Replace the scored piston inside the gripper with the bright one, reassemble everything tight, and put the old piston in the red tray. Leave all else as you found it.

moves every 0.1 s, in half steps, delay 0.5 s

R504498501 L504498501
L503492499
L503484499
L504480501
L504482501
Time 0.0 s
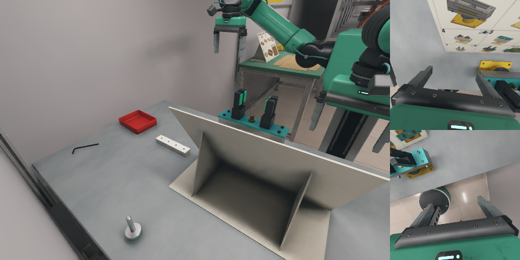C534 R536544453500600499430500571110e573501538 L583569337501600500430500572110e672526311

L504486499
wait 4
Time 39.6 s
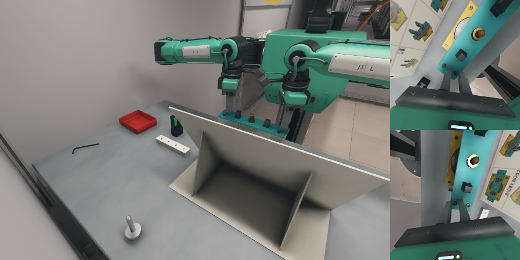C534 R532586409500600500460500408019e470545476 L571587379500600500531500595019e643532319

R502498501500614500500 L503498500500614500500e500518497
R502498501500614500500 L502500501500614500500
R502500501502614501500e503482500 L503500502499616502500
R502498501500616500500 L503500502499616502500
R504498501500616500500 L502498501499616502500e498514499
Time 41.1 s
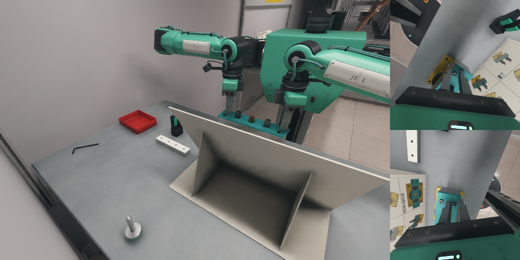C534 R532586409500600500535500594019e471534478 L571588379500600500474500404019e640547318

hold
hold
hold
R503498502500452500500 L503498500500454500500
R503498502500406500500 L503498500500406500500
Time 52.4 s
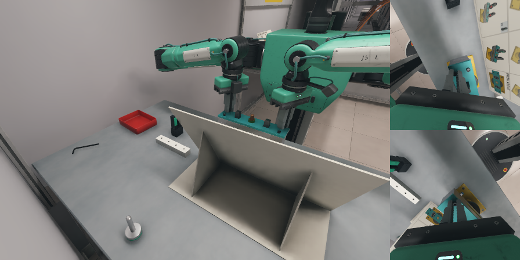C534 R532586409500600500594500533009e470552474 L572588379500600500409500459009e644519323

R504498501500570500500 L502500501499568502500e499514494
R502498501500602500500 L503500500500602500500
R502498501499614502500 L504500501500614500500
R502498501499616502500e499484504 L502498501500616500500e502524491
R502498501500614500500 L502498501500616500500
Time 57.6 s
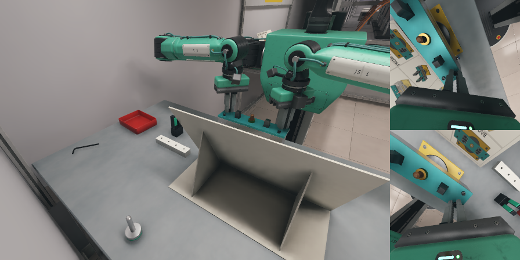C534 R532586409500600500403500477008e470541477 L572587379500600500595500532008e641539319

R500496503500386500500 L498496503502384501500
R500496503500384500500 L498494503500384500500e502478504
R500496503500384500500 L499496502500384500500
R502498501500384500500e500510497 L499498502499386502500e504474505
R502498501500386500500 L499498502500386503500
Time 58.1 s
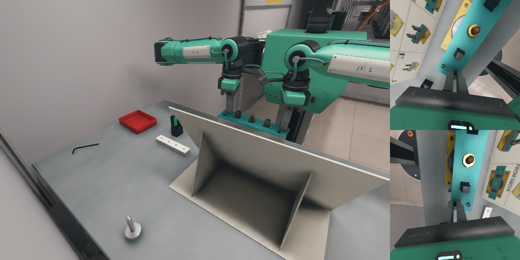C534 R533586409500600500471500404008e470546476 L572587379500600500520500598008e642533319

R502498501500386500500 L499496502500384503500
R502500501500384500500 L500496500502384501500e503472510
R502498501500384500500 L500498500500386500500
R502498501500394500500e498510499 L502498501500394500500
R503498500500432500500 L502498501500432500500
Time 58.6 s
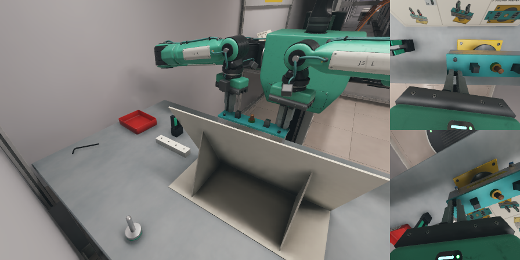C534 R532586409500600500569500427008e470549475 L572587380501600500425500566008e643526321

R503498500500474500500 L502498501500474500500
hold
hold
L502498501500500503500
hold
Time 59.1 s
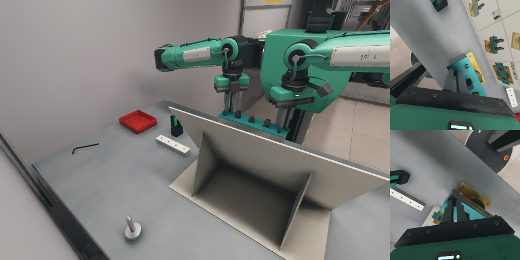C534 R532586409500600500598500521008e470552474 L571587380500600500405500470008e644519323

R502498501500500500511 L502498501500500500511
hold
hold
hold
R503496500500524500500 L504496501500524500500
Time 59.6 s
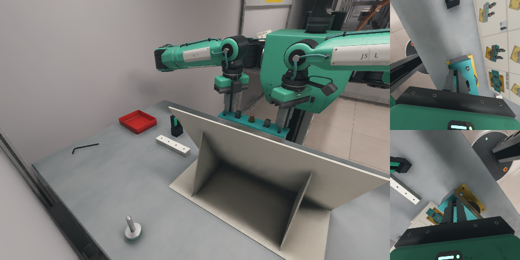C534 R532586409500600500595500532008e470552473 L571587380500600500409500459008e644518323

R503490500500570500500 L504492501500568500500
R503488500500602500500 L503488500500602500500e498522493
R502486501499614502500 L502486501500614500500e498520493
R502488501499616502500 L502488501500616500500e498524493
R502490501500614500500e500478503 L502490501500616500500e498526493
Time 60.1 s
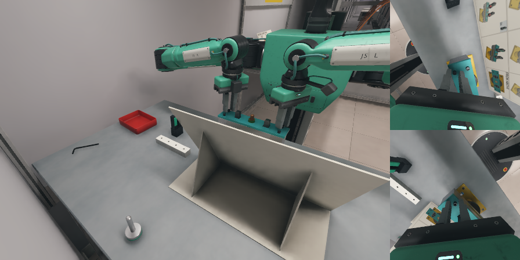C534 R532586409500600500595500531019e470552474 L571587380500600500408500461019e644518323

R501492498500614500500e500480503 L500494497500614500500e496530492
R498494496500616500500e502484501 L496496495500614500500
R495498494500616500500 L496498492500616500500
R493498490500616500500 L494498491499616502500
R491498488502614501500e501484498 L493500490499616502500e496526495
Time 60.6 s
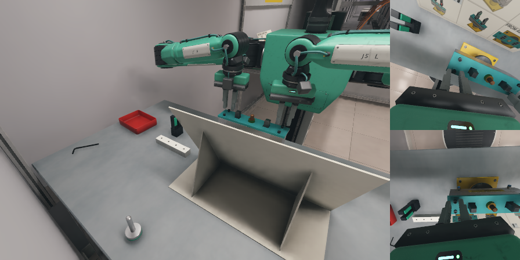C534 R532583409500600500581500442019e470548474 L571584380500600500414500551019e644523322

R493500487502614501500e501482498 L493500487500614500500e494522498
R493500487500616500500e501486498 L491500486498614499500e495524496
R491500488499616502500e501490498 L490500487499616502500e494526498
R491500488499616502500e501490498 L491500488499616502500e494524498
R493500490500614500500e502490497 L494502491499614502500e493524500
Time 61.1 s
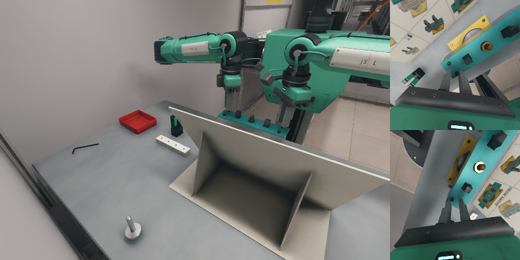C534 R531582407500600500490500401019e470544475 L570583378500600501501499600019e643531320

R496502492500614500500e501488498 L496504492500616500500e497524498
R498504496500614500500e503488500 L498504496500616500500
R500506497500616500500 L500506497499616502500
R500506500500616500500 L503508500499616502500
R502508501502614501500 L503506500499614502500
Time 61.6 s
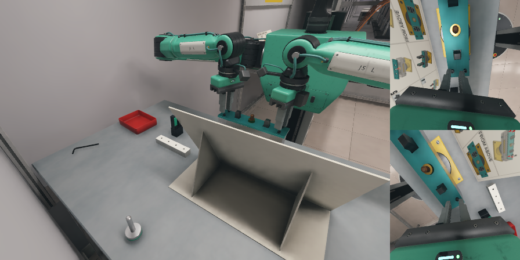C534 R528583403500600500409500459019e470540475 L567584374500600500587500550019e642537319

R503506502499616502500e502488501 L502508501498616499500e496516499
R503506502499616502500 L502506501498614499500e494512501
R502504501500614500500 L503504502500614500500
R502502501500614500500 L503502502502616501500
R503500500499614502500e503484500 L502502501499616502500e500512497
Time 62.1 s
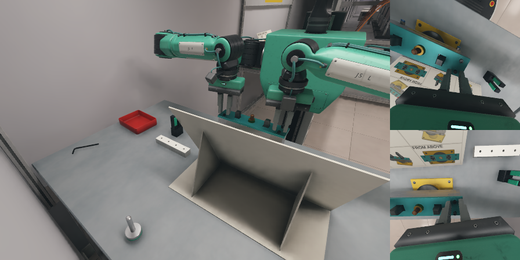C534 R527585402500600500419500558019e471538475 L566586373500600501586500449019e641543318

R504500501499590502481 L502502501499590502481
R503498502500546500500 L502498501500546500500
L503498500
hold
R502498501500500500500
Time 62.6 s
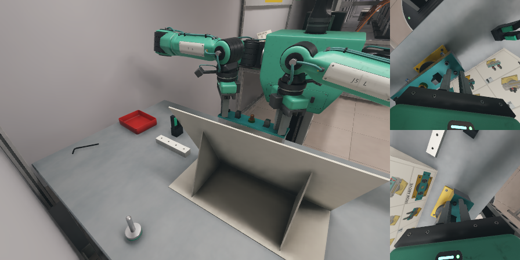C534 R527586402500600500509500600019e471535476 L566587373500600501499501400019e640548318

hold
hold
R502498501500454500500 L503498502500454500500
R503498502500408500500 L503498502500408500500
R503498502500386500500e498512496 L503498502500386500500e503488500
R503498502500384500500 L503498502500384500500
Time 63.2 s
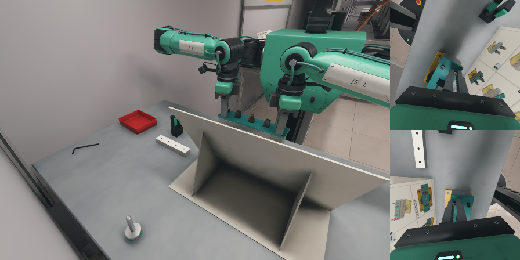C534 R527586402500600500539500592009e471533476 L566588373500600500469500405008e640548318

R503498502500384500500 L503498502500384500500
R503498502500386500500 L503498502500386500500e503490500
R503498502500384500500 L502498504500384500500
R503498502500384500500e498510496 L502498504502384501500e503486502
R503498502501384498500 L502498504502386501500
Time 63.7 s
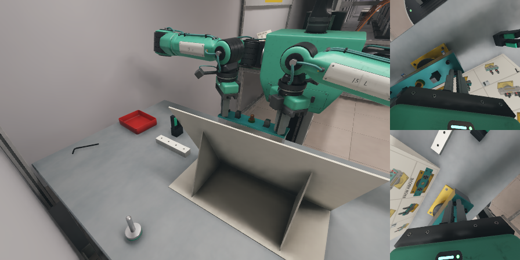C534 R527586402500600500477500597008e471535476 L566587373500600500532500405008e640547318

R503498502501386498500 L502498504502386501500
R502498504500386500500 L502498504500384500500e502484501
R502498504500384500500 L500498503500384500500
R502498504500384500500e501508496 L499498504502386501500
R500498503500386500500 L500498503502386501500
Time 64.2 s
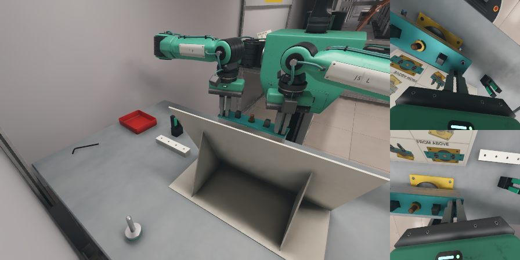C534 R527586402500600499404500529008e470539475 L566587373500600500598500480008e641543318

R500498503500386500500 L500498503502384501500e500486503
R500498503500384500500 L500498503502384501500
R500498503502384501500 L500498503500384500500
R500496503502384501500 L499498502500386500500e500482503
R500496503500386500500 L499498502502386501500
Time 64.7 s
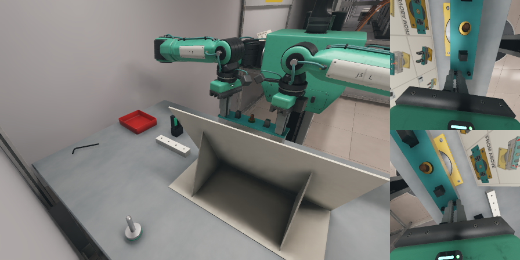C534 R527586402500600499427500431008e470542475 L566587373500600500567500575008e641539319

R502496501500386500500e500506497 L499498502502386501500
R502496501500384500500 L499498502500384500500e502478504
R502496501500384500500 L499498502500384500500
R502496501500384500500 L499498502499384502500
R502496501501386498500 L499496502499384502500
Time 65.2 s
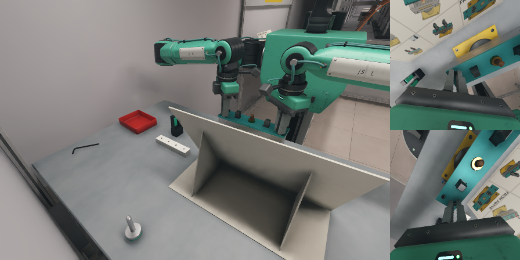C534 R527586402500600500523500403008e470546474 L566587373500600500469500595008e642535319

R502496501501386498500e500508497 L499496502499384502500e505476504
R502496501498392499500 L500496500499392502500
R502496501498430499500 L500496500499432502500
hold
L502496501502496501500
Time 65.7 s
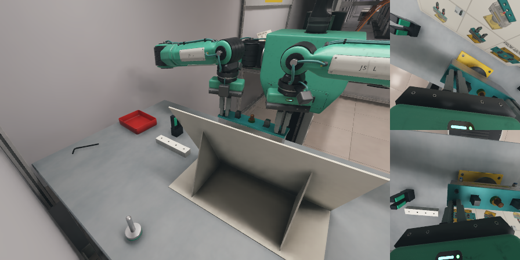C534 R527586402500600500596500471008e470548473 L566587373501600500402501520008e643529320

R502498501500500500500
hold
R502498501500500500510 L502498501499502502510
hold
L502498501
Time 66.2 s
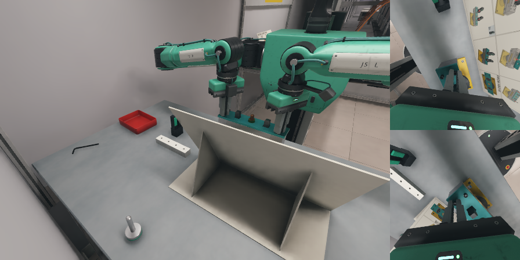C534 R527586402500600500595500532008e470550473 L566587373500600500409501459008e643525321

hold
R502498501499508502500 L502498501500506500500
R503498502499546502500 L502498501500546500500
R503498502500588500500 L502498501500588500500e494516498
R503498500500610500500 L503500500498610499500
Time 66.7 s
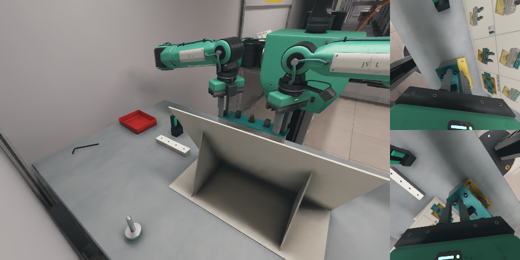C534 R527586402501600500595500532018e470550473 L566587373500600500409500459018e643525321

R503498500500614500500e501488498 L503500500499614502500
R503498500502616501500 L503500502500616500500
R502498501502616501500e500482503 L503498502500616500500
R502500501499616502500 L502500501500616500500e496526499
R502498501499614502500 L503498500499614502500
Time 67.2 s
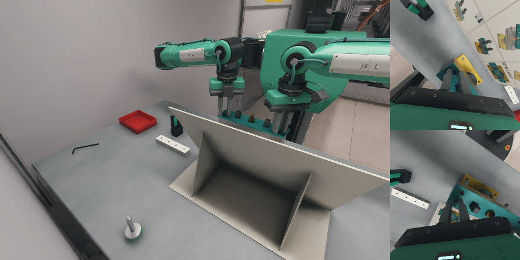C534 R527586403500600500600500490018e470550473 L566587373500600501400500500018e643527321

R502496501500614500500 L502496501499614502500
R503500502500616500500 L503502502498616499500
R502498501500616500500 L502500501498616499500e493516500
R502498501500616500500 L502498501500616500500
R502498501500614500500e502486501 L503498500500614500500
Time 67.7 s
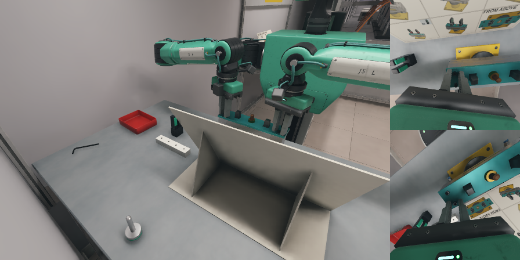C534 R527586402500600499541499409018e470546474 L566587373500600501451499587018e643533319

R503498500502616501500 L503500500499616502500
R502498501502616501500 L502498501499616502500
R503500502500614500500 L502500501500614500500e494512501
R503500502500614500500 L502498501500614500500
R502498501500616500500e503486500 L503498502499616502500
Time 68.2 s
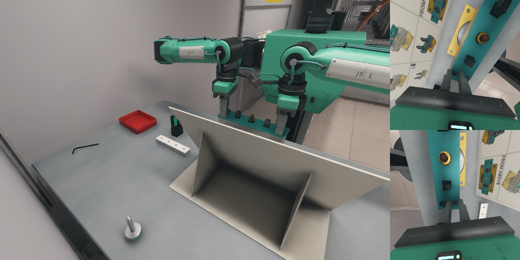C534 R527586402500600499442500419018e470544474 L566587373500600501551499586018e642538319

R503498500499614502500 L503500502499614502500
R502498501499614502500 L503500500500614500500
R502498501500616500500e502486501 L503498500500616500500e500512500
R502498501500616500500 L502498501499614502500
R502498501500614500500 L502498501499614502500
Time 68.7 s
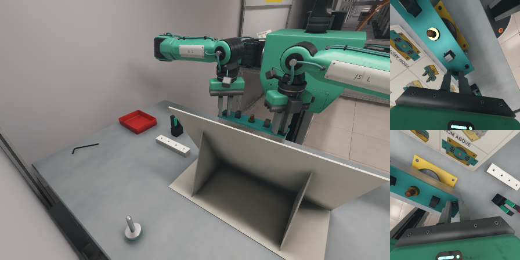C534 R527586403500600500400500510018e470541475 L566587373500600501600500499018e641542318

R503498502500614500500e504488498 L502500501500614500500
R502498501500616500500 L502500501500616500500
R503498500499608502500 L502500501500608500500
R502498501499568502500 L503498500499568502500e500506500
R503498502500526500500 L503498500499526502500
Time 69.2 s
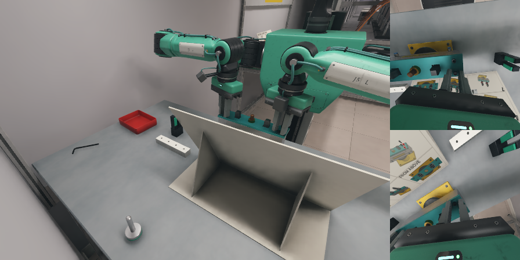C534 R527586402500600500459500591018e471536476 L566587373500600500550501413018e640546318

hold
R503500500500500500482 L503498502500500500482
L502498501
hold
hold
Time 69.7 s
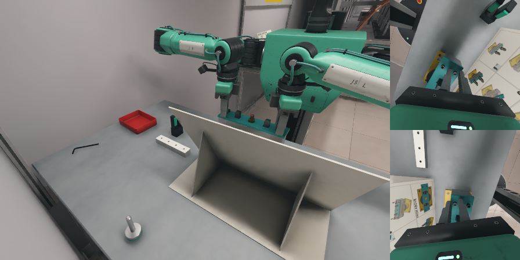C534 R527586402500600500539500592018e471534476 L566587373500600500470500405018e639549318

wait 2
R503498502500454500500 L502498501500454500500
R503498502500406500500e500510497 L502498501500408500500e502490501
R503498502500384500500 L502498501500386500500
R503498502500384500500 L502498501500384500500
R503498502501384498500e498514496 L502498501500386500500e500488500
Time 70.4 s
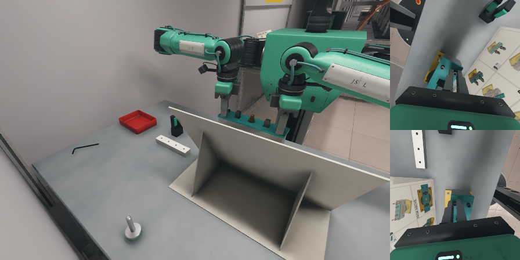C534 R527586402500600500539500592009e471534476 L566588373500600500469500405008e640549318

R503498502501384498500 L502498501500384500500
R503498502500384500500 L500498503500386500500
R503498502500384500500 L500498503500384500500e503486500
R502498504500384500500 L500498503499384502500
R502498504501384498500e500510497 L500498503499384502500
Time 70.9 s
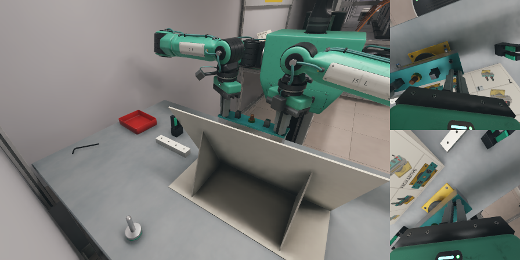C534 R527586402500600499458501591009e471536476 L566588373500600500551500414008e640547318

R502498504503384500500 L500498503502386501500
R502498504500382500500 L500498503502386501500e504484501
R502498504500384500500 L500498503500384500500
R502498504500384500500 L500498503500384500500
R500498503500384500500e500512497 L500498503500386500500
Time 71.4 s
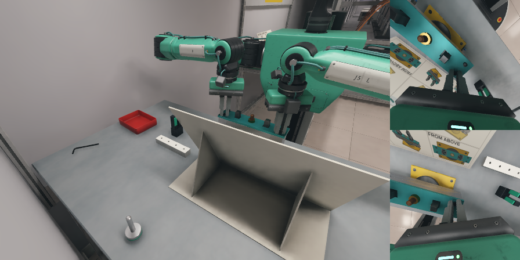C534 R527586402500600499400500509009e470540475 L566588373500600500600500501008e641543318

R500498503500382500500 L500496503500386500500e504482501
R500498503500384500500 L500496503500384500500
R500498503500386500500 L500496503500384500500
R500498503500386500500 L500496503500386500500e503480502
R500498503500384500500 L499496502499386502500
